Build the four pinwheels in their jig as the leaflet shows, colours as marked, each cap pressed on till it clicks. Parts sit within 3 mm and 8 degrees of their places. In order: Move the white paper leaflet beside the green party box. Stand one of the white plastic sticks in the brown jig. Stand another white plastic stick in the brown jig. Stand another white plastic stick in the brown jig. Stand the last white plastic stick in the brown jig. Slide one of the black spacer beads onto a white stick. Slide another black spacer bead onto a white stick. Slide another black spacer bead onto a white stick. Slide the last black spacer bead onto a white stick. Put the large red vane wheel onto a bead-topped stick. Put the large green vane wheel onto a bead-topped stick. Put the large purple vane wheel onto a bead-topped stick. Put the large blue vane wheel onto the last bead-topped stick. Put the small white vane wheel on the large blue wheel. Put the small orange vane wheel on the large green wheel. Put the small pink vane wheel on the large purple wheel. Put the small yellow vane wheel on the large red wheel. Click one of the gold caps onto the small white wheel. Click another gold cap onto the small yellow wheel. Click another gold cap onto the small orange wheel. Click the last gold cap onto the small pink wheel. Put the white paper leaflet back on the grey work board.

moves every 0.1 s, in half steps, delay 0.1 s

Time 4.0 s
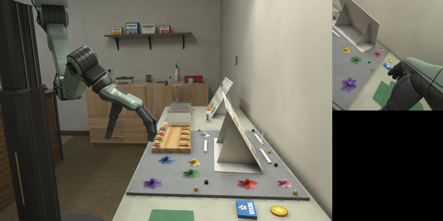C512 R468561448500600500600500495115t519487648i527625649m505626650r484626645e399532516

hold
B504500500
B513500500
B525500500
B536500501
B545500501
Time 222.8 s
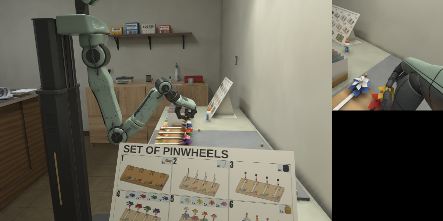C512 R524590603502594534599493513001t522541628i525568631m508554576r486551567e434602575

R499504502501500498500
hold
R500500500
R501500498500502500500
R501502498500514500500
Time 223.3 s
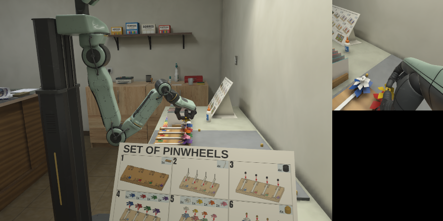C512 R524592603502594535599493513001t522541628i525568631m508554576r486551567e433602575

R500506500500524500500
R499508502500518500500
R500510500
R503510499
R501510498
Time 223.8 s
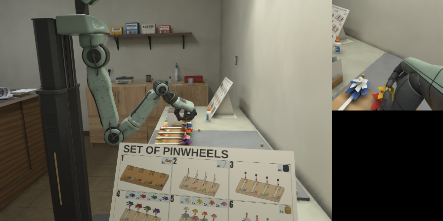C512 R524593603506594534600493501001t522541628i525568631m508554576r486551567e429603576

R500510500
R499510502
R499510502
R500512500
R500512500
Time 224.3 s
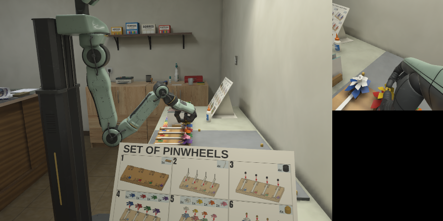C512 R524596603506594534600493501001t522541628i525568631m508554576r486551567e427603576

R500510500
R500510500
R500510500
R500510500
R500510500
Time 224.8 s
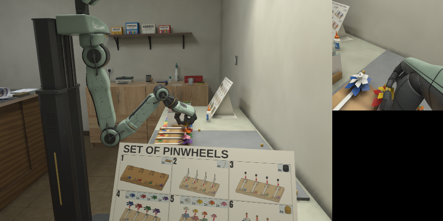C512 R524599603506594534600493501001t522541628i525568631m508554576r486551567e424603575

hold
hold
hold
Rt500502499i500497498
R500500500500498500500t500499500i500499500
Ri500501500
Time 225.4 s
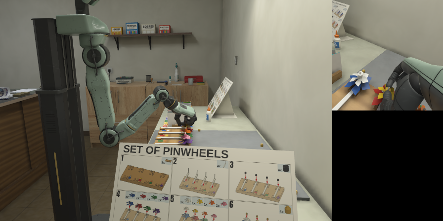C512 R525600603506594534600493501001t522541628i525568631m508554576r486551567e423603575

R500500500500500500500
R500500500500502500500t500499500i500502500
R500498500
R500492500t500494501i499505500m500500501r500500501
R501482498t500493500i499508499m500499506r500498506
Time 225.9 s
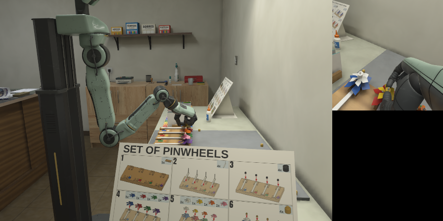C512 R525600603506594534600493501004t522539628i525570631m508554576r486551567e423603575

R506470497500502500500t500495500m500499507r501497508
R512462495500506500500t500499500m500500507r501497508
R525466491497514501500t500502500m500500507r501499507
R541474483496520500500m500499506
R559484479496526500500m500499505
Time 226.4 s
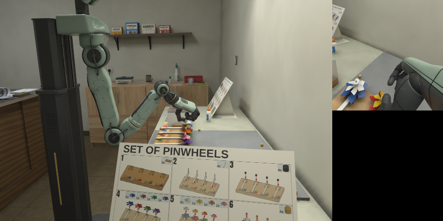C512 R528593602508594533600493495013t522533629i524578630m508553584r487548576e431602576

R576494477495532502500r500500501
R588502475495536502500
R597506471493538501500
R601508468493538501500
R601510463495536502500r500500501
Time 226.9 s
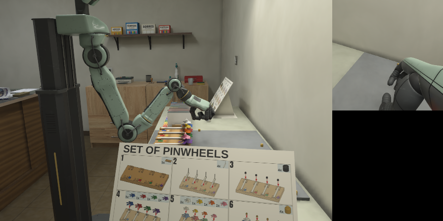C512 R549592595515596525594494466011t522535629i524578630m508552589r487548579e448598579

R601514459496534500500
R599516455496534500500
R596518452496534500500
R595522449496534500500
R591526449496532500500
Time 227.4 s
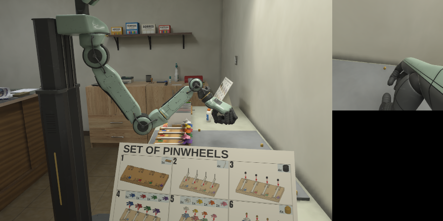C512 R577595583519597516579495438011t522535628i524578630m508552589r487548580e467589581

R588526450496532500500
R579524454496530500500
R570522458498526499500
R565520462498522499500
R560520464498520499500
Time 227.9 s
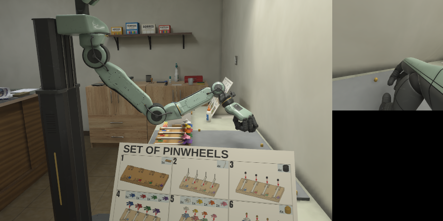C512 R599602570521597508558495419011t522535628i524578630m508552589r487548580e485575581

R552520471498518499500
R541520479498514499500
R528518486498510499500
R515516492
R508512498
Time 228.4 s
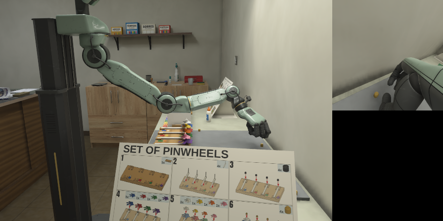C512 R612607563521598504546494411011t522535628i524578630m508552589r487548580e497561580

hold
hold
hold
R501508503
R503516504
